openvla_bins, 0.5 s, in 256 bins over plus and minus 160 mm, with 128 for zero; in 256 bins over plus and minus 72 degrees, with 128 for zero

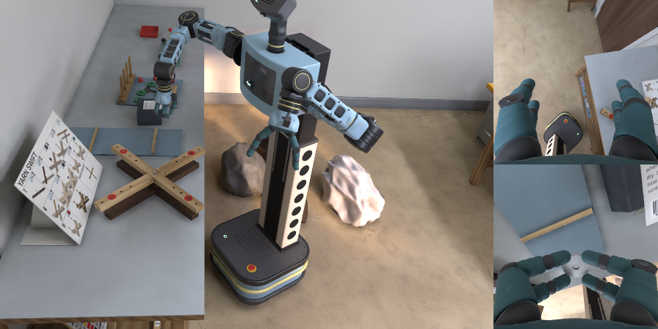R -352 -207 1983, -8 78 62, 29 -58 76, 12, tips 19 -13 109, 19 15 109, -19 16 110, -19 -15 109. L 73 -19 1271, -27 94 19, -96 -27 -3, 112, tips 19 66 131, 19 -66 131, -19 -66 131, -19 66 131. Base. Camera 1196, 7 -79 -61

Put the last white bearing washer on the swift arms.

133 182 49 129 124 124 0 128 128 128 128 128 128 128 128 128 128 128 128 128 128 128 128 128 128 255 128 128 128 128 128 128 128 128 128 128 128 128 128 128 128
